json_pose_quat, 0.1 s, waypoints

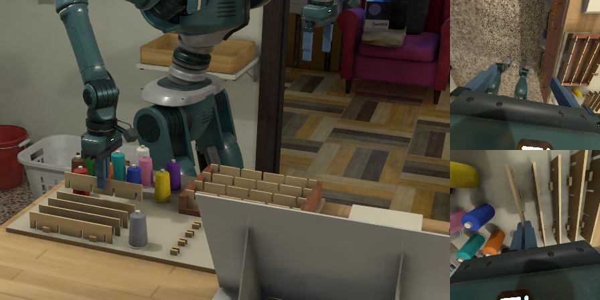R 130 -597 77, 0 0 -100, 20 -98 0, 3. L 410 -76 323, 0 0 -100, 0 -100 0, 110. Base. Camera 1154 -1819 772, -47 81 -36, 86 51 3
{"right": {"position": [0.130, -0.597, 0.077], "rotation": [0.002, 0.995, 0.103, -0.001], "gripper": 0.003}, "left": {"position": [0.410, -0.076, 0.323], "rotation": [0.000, -1.000, -0.001, 0.000], "gripper": 0.110}, "base": [0.000, 0.000, 0.000]}

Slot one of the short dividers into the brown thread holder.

{"right": {"position": [0.136, -0.593, 0.150], "rotation": [0.001, 0.995, 0.103, -0.001], "gripper": 0.000}, "left": {"position": [0.410, -0.075, 0.323]}}
